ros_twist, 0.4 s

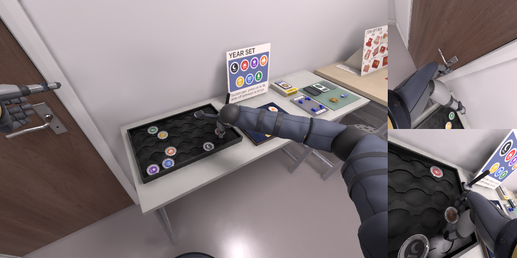R 617 -177 890, 0 0 -100, 97 -23 0, 30, tips 16 16 107, 16 79 108, 7 43 74, -10 40 66, -21 39 60. L 483 321 1213, 89 -26 -37, -10 -91 40, 96, tips 15 12 123, 21 -106 124, 4 -106 125, -13 -107 122, -28 -104 102. Camera 131 -8 1426, 69 -7 -72, -10 -99 0

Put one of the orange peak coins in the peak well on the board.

right_twist: {linear: {x: 0.001, y: 0.000, z: -0.013}, angular: {x: 0.00, y: 0.00, z: 0.00}}
right_gripper: {position: 0.029}
right_thumb: {thumb_x: 0.002, thumb_y: 0.007, thumb_z: -0.002}
right_index: {index_x: 0.002, index_y: -0.006, index_z: 0.000}
right_middle: {middle_x: 0.000, middle_y: 0.000, middle_z: 0.000}
right_ring: {ring_x: 0.000, ring_y: 0.000, ring_z: 0.000}
right_little: {little_x: 0.000, little_y: 0.000, little_z: 0.000}
left_twist: {linear: {x: 0.000, y: 0.000, z: 0.000}, angular: {x: 0.00, y: 0.00, z: 0.00}}
left_gripper: {position: 0.096}
left_thumb: {thumb_x: 0.000, thumb_y: 0.000, thumb_z: 0.000}
left_index: {index_x: 0.000, index_y: 0.000, index_z: 0.000}
left_middle: {middle_x: 0.000, middle_y: 0.000, middle_z: 0.000}
left_ring: {ring_x: 0.000, ring_y: 0.000, ring_z: 0.000}
left_little: {little_x: 0.000, little_y: 0.000, little_z: 0.000}
